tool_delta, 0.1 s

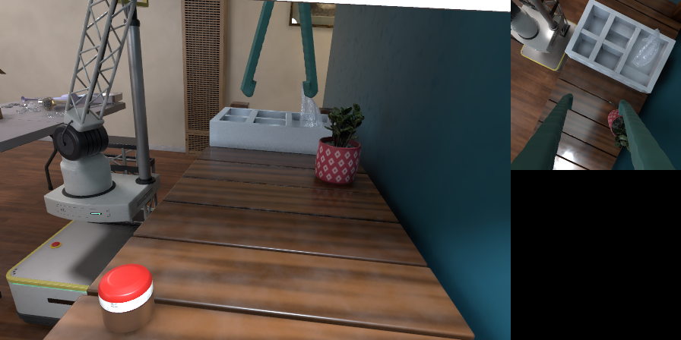R 75 101 870, 1 100 1, 97 -1 24, 158. Camera 327, 2 37 93, 100 -6 0

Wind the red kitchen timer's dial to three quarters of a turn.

R449463499502498475460
